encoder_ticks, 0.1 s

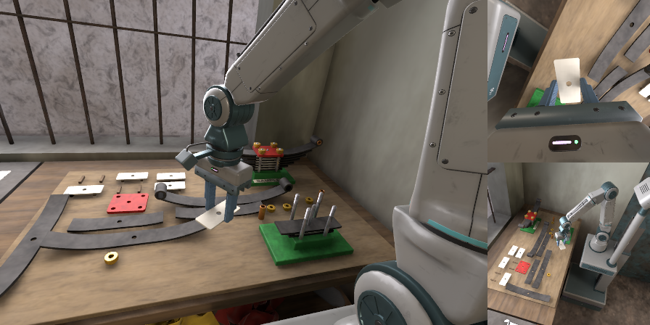R joints 1 7 32 130 -5 43 -94, 363 173 148, 0 1 -100, 78 62 1, 44. Torso joints 495. Base. Camera -32 256 462, 86 -27 -44, -25 -96 11
2058,2129,2414,3531,1990,2540,983,44,495,0,0,2048

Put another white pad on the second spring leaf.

2127,2069,2367,3556,2035,2566,933,40,495,0,0,2048
